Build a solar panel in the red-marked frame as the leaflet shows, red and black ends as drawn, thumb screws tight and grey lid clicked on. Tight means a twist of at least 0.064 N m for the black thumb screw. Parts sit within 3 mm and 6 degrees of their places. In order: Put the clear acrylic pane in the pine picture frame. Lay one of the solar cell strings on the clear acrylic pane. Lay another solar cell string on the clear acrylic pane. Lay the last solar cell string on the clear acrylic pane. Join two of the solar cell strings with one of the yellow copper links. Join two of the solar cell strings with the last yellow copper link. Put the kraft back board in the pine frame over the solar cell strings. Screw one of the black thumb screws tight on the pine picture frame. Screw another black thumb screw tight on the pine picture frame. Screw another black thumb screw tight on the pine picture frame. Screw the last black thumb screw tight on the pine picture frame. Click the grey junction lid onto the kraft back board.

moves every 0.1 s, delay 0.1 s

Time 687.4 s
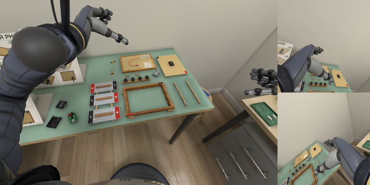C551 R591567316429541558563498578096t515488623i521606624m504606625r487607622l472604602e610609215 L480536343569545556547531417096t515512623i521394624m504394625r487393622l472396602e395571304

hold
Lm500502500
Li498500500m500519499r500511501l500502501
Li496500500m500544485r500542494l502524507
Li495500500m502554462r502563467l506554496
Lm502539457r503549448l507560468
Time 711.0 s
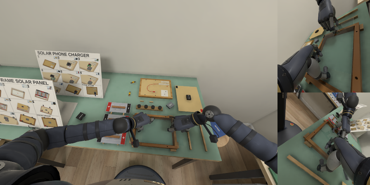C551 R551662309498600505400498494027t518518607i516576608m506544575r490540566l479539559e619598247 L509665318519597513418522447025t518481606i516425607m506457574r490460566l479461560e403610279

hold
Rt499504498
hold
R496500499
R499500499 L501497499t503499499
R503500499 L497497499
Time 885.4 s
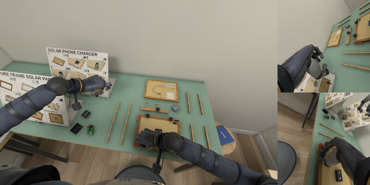C551 R505658289500600500412500548016t515530624i524560626m506561626r490543556l478542551e599617246 L452620347512594532417527451010t518471606i518435607m507457574r490460566l479461559e372584262

Rt500495500i503504500m498504500r500499502l500499502
Rt498496500i504502500m499504500r500499502
Rt495497500i505499500m503504500r500499502l501499502
Rt493499500i505496500m506503500r500500502
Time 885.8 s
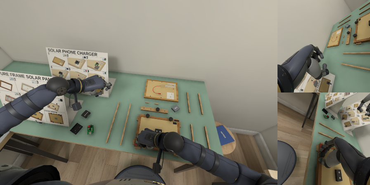C551 R505659290500600500412500548023t514526624i528563625m505565626r490541558l478541553e599617246 L452620346512594532417527451010t518471606i518435607m507457574r490460566l479461559e371584262

Rt494501500i504495500m506502500l501500502
Rt497505500i500495500m503499500r500500501
Rt502511499i496493499m501494499r500500501
Rt505517497i493491498m499489498
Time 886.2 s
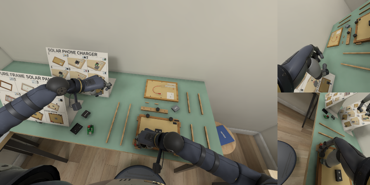C551 R505658290500600500412500548016t508530624i531557625m511565625r490541560l479541555e599617246 L452620347512594532417527451010t518471606i518435607m507457574r490460566l479461559e372584262

Rt509515497i494493498m498488497r500500501
Ri495494498
Rm497490497l500500501
Rt508515495i495494497m496491496
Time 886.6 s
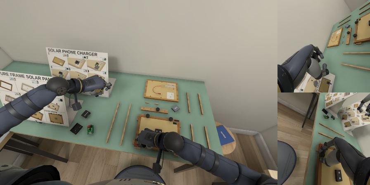C551 R505658290500600500412500548014t510531625i528557626m511562626r490541561l479541555e599617246 L452620346512594532417527451010t518471606i518435607m507457574r490460566l479461559e372584262

Rt508516495i495494497m495491496
Rt508516495i494494497m496490497
Rt507517495i495493497m496490497
Rt506517495i495492497m497490497
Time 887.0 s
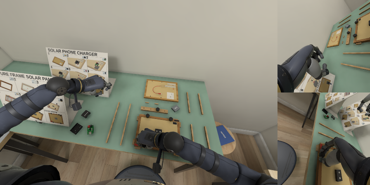C551 R505658290500600500412500548016t515530625i524561626m506560625r490541561l478541556e599617246 L452620347512594532417527451010t518471606i518435607m507457574r490460566l479461559e371584262

Rt505518494i496492497m498490497
Rt503501499i498500499m498499500r500500501
Rt502498500i500502500m497502501
Rt502496500i501504500m496504501
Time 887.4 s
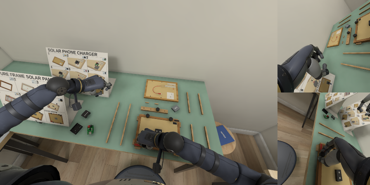C551 R505658290500600500412500548016t520529625i519564626m502558625r490541562l478541556e599617246 L452620346512594532417527451010t518471606i518435607m507457574r490460566l479461559e371584262

Rt500497500i503502500m498504500
Rt495497500i506499500m503506500
Rt490498500i509495500m508506500
Rt488500500i509493500m510506500
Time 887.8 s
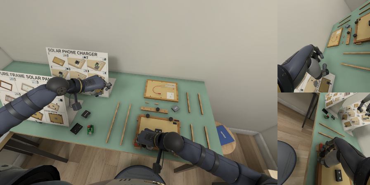C551 R505659289500600500412500548024t518526625i525565626m502564626r490541562l478541556e599617246 L452620347512594532417527451010t518471606i518435607m507457574r490460566l479461559e372584262

Rt491503499i505493499m508502499
Rt498509499i499493499m504496499
Rt503515497i495491498m500491498
Rt506518497i493491498m498489498
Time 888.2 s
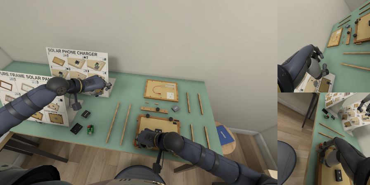C551 R505659289500600500412500548016t508530624i530557625m511565625r490541562l478541556e599617246 L452620347512594532417527451010t518471606i518435607m507457574r490460566l479461559e372584262

Rt509515497i495493498m498490497
Ri495494498m498490497
Rt509515496m497490497
Rt508516495i495494497m496490497
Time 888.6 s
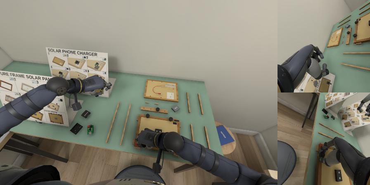C551 R505658290500600500412500548015t511531625i528558626m511563626r490541562l478541556e599617246 L452620347512594532417527451010t518471606i518435607m507457574r490460566l479461559e372584262

Rt508516495i494494497m496490497
Rt507517494m496490496
Rt506517494i495493496m497490496
Ri495492497m497490497
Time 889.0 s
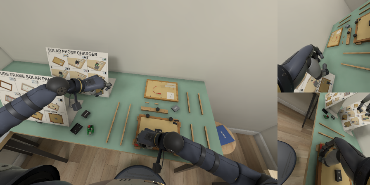C551 R505658290500600500412500548015t517530625i523562626m506560625r490541562l478541556e599617246 L452620346512594532417527451010t518471606i518435607m507457574r490460566l479461559e371584262

Rt503517495m499490497
Rt501499500i499501500m497500501
Rt501496500i501503500m496504501
Rt501496500i502503499
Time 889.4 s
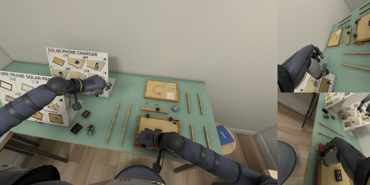C551 R505658289500600500412500548018t521529625i520565626m501558626r490541562l478541556e599617246 L452620346512594532417527451010t518471606i518435607m507457574r490460566l479461559e372584262

Rt497496500i505501500m500505500
Rt492497500i508497500m506506500
Rt488499500i510494500m510507500
Rt489501500i507493500m510505500
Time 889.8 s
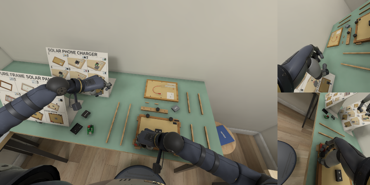C551 R505659289500600500412500548024t516525625i527564626m504565626r490541562l478541556e599617246 L452620347512594532417527451010t518471606i518435607m507457574r490460566l479461559e372584262

Rt495506499i502493499m506499499
Rt501513498i496492498m502492498
Rt505518496i493490497m499488497
Rt509515497i494493498m497489497
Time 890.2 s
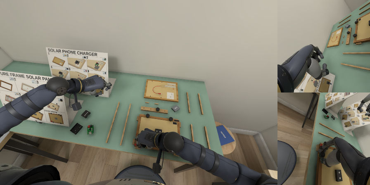C551 R505659289500600500412500548014t509531624i530557625m512564625r490541562l478541556e599617246 L452620347512594532417527451010t518471606i518435607m507457574r490460566l479461559e372584262

Ri495494498
hold
Rt508516496i496494498m497490497
Rt509516495i495494497m496490496
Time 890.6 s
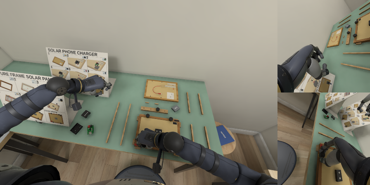C551 R505658289500600500412500548015t511530625i527558626m511562626r490541562l478541556e599617246 L452620347512594532417527451010t518471606i518435607m507457574r490460566l479461559e372584262

Rt509517495i494494497m495489497
Ri494494497
Rt508517494i495493497m497489496
Rt508518494m498489496
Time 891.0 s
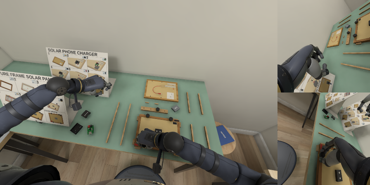C551 R505658289500600500412500548016t513530625i522561626m506561626r490541562l478541556e599617246 L452620347512594532417527451010t518471606i518435607m507457574r490460566l479461559e372584263

Rt507501500i498501500m497497500
Rt507498500i500504500m496500500
Rt506497500i501505500m496502500
Rt501497500i503502500m498504500
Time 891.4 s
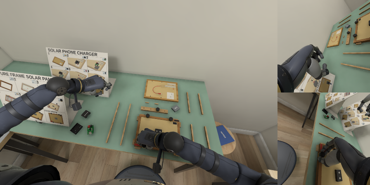C551 R505658290500600500412500548019t520528625i520565626m501559626r490541562l478541556e599617246 L452620347512594532417527451010t518471606i518435607m507457574r490460566l479461559e372584262

Rt494497500i506498500m504506500
Rt489498500i509494500m509506500
Rt487500500i509493500m511505500
Rt492503499i504493499m507501499
